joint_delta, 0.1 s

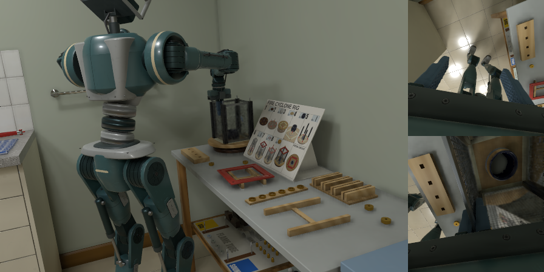R joints 84 15 -96 55 89 -80 -10, 591 -108 956, 1 1 -100, 77 -64 0, 3. L joints 94 64 -69 121 -75 110 78, 359 266 1165, 0 0 -100, 30 -95 0, 91. Torso joints 474. Base. Camera -938 -932 1251, 83 51 -23, 50 -86 -8

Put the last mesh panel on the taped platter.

R492497499493496507497513 B500500500
